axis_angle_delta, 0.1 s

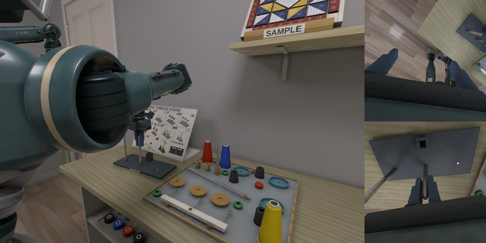R 527 -66 929, 0 0 -100, -20 -98 0, 12. L 495 308 1231, 0 0 -100, 0 -100 0, 110. Base. Camera -224 -430 1217, 96 20 -22, 20 -98 -1

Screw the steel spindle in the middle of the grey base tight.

right position: -0.2 0.0 -0.1; rotation: 0.01 0.01 -1.00 27.2; gripper: 0.0
left position: 0.0 0.0 0.0
base: 0.0 0.0 0.0
